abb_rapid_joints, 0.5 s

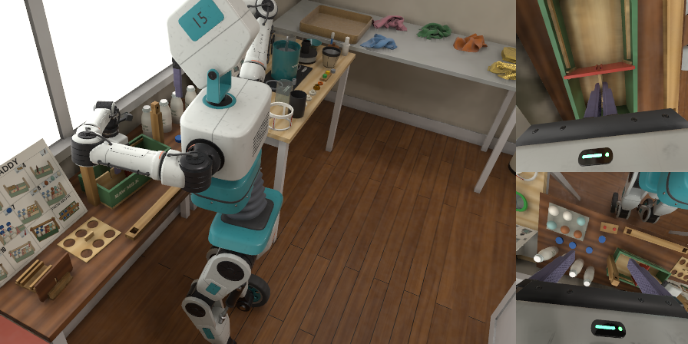R joints -3 127 29 123 -47 88 -137, 310 -291 322, 0 0 -100, 0 100 0, 128. L joints 93 8 -103 79 -85 78 -35, 477 -3 79, 0 0 -100, -96 27 0, 5. Torso joints 363. Base. Camera -339 1110 1184, 18 -75 -64, -96 -29 6
T_ROB_R: MoveAbsJ [-3.4,126.6,29.1,122.9,-47.1,87.6,-137.1], vmax, fine, tool0;
T_ROB_R: g_MoveTo 128.0;
T_ROB_L: MoveAbsJ [92.7,8.3,-102.9,79.4,-85.0,78.2,-35.1], vmax, fine, tool0;
T_ROB_L: g_MoveTo 4.8;
Set_torso [363.3];
Set_base [0.0,0.0,0.0];

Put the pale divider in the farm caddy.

T_ROB_R: MoveAbsJ [-3.5,126.6,29.1,122.9,-47.1,87.6,-137.1], vmax, fine, tool0;
T_ROB_L: MoveAbsJ [92.1,8.1,-103.3,79.2,-85.4,77.7,-35.1], vmax, fine, tool0;
T_ROB_L: g_MoveTo 27.8;
